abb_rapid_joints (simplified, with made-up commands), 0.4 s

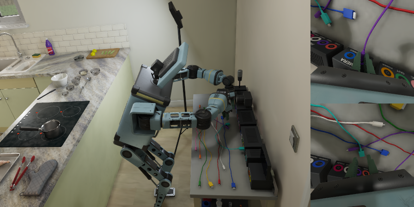R joints 112 0 -87 70 79 -85 37, 551 75 75, 12 8 -99, -54 84 0, 27. L joints 105 44 -83 78 94 -68 33, 621 245 47, 16 -35 -92, 0 94 -35, 11. Torso joints 396. Base. Camera 412 -1521 1239, -18 83 -53, 98 14 -13
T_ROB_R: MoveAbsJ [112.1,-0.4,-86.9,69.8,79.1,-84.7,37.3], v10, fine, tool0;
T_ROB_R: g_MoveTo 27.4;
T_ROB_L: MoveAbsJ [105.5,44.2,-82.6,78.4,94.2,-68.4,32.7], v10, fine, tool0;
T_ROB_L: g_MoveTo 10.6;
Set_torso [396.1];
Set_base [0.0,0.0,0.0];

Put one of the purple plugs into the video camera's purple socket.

T_ROB_R: MoveAbsJ [111.8,-0.4,-87.0,69.5,79.0,-84.4,37.1], v20, fine, tool0;
T_ROB_L: MoveAbsJ [106.0,44.4,-83.7,78.6,94.7,-67.9,32.9], v20, fine, tool0;
T_ROB_L: g_MoveTo 0.0;
Set_torso [397.5];
Set_base [0.5,-0.1,-0.1];
